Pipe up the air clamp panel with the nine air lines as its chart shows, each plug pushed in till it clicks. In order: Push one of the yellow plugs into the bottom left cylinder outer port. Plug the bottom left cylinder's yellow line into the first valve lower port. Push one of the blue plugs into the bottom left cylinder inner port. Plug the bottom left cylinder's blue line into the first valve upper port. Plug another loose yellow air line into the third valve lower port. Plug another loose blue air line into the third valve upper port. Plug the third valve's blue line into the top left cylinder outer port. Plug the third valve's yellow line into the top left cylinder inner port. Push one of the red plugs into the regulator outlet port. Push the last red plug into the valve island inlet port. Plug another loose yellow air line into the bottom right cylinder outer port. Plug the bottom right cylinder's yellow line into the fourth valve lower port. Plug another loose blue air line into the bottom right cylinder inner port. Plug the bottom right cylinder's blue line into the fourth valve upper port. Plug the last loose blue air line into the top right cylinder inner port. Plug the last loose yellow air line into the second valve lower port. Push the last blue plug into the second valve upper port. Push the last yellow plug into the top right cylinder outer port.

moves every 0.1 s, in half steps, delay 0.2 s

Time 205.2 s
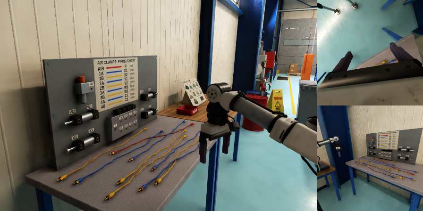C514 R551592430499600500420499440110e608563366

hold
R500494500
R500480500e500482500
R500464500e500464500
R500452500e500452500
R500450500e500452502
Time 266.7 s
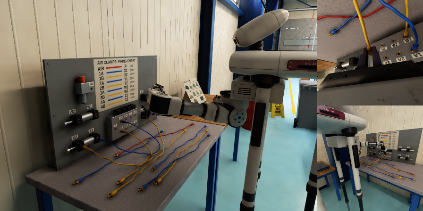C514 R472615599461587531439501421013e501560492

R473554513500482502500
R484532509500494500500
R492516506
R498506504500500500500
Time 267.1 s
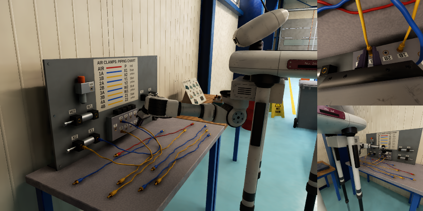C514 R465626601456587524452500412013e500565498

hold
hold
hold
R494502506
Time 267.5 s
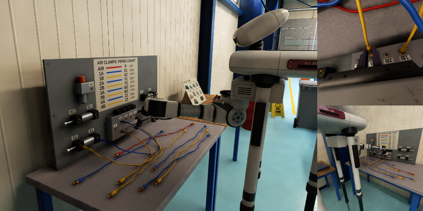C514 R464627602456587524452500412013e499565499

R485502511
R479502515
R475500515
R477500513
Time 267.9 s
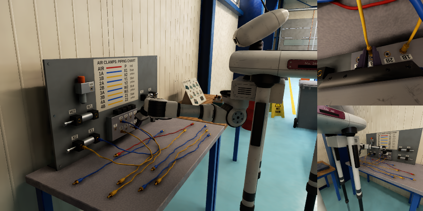C514 R461627604456587524452500412013e499566501

R479500511502500502500
R477504513
R479504511502500504500e500502510
R479504513e500500510
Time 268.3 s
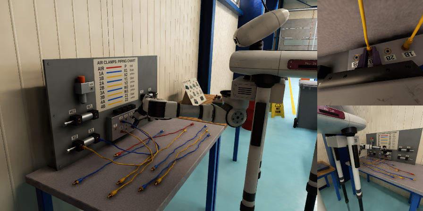C514 R458627605456587524452500412013e499567504

R479504511504502504500e500500506
R484504509504502504500
hold
hold
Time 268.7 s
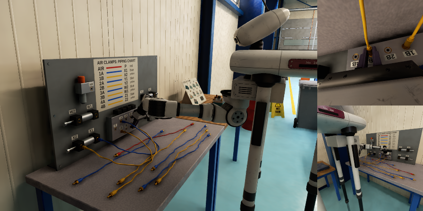C514 R457627606456587524452500412013e499567504

R490504506
R498504502
R502504500
R504504498
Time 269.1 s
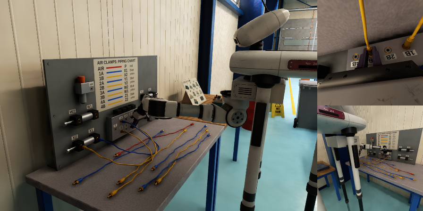C514 R457627606455586525452500412013e499567504

hold
hold
R500500500500500500500
hold
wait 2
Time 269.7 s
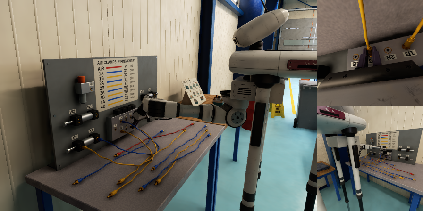C514 R457627606454585525452500412013e499567503

R500500500500500500513
hold
hold
hold
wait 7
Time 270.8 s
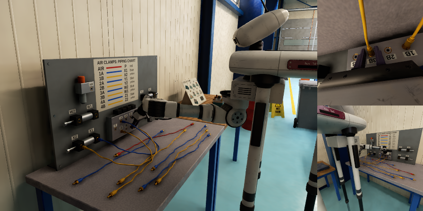C514 R457627606454585525452500412026e499567503

hold
R510494496
R520484491500502500500
R533472489500510500500
R540466492500520500500
R548468498500534498500e506482464
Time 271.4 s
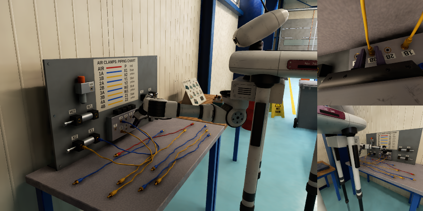C514 R462623604455585527448500415026e499565500

R556476506498548498500e506486464
R559488517498554498500
R561496527500556498500
R559504531500556498500
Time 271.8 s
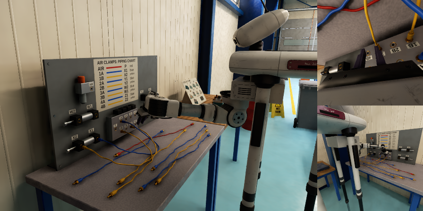C514 R473619606467586540423500436026e500563494

R557508533500556498500e498516504
R557508535498556498500
R557508535498556500500
R558508537500556500500
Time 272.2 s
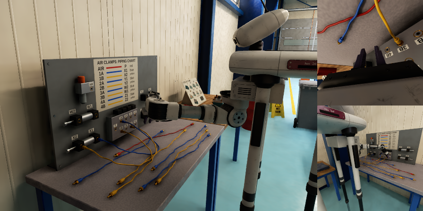C514 R483620612483586548406500467026e500567494

R557508535500556498500
R557508535498556498500e496526536
R555510534498556500500e496522542
R553520534500556500500e498524548
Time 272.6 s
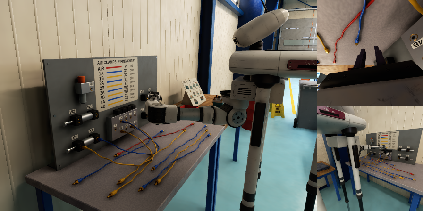C514 R495622619503586550400500506026e499573500

R547528530500552500500
R535536522500544500500
R521538515500536500500
R512538507500520500500
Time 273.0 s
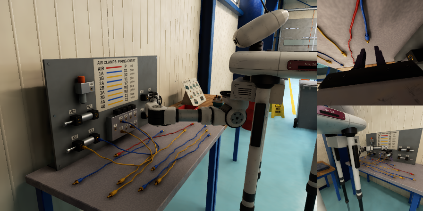C514 R505627625521586546409500541026e499579509

R504530502500508500500
R500516500
R500506500
hold
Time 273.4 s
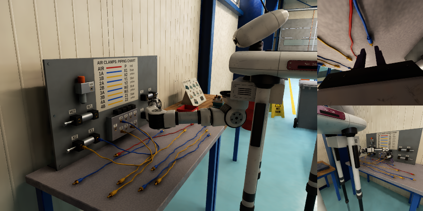C514 R506633626525586543413500550026e499583511

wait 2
R500506502500498500500
R500514506
R502526508500498500500
R502534506500498500500e502508506
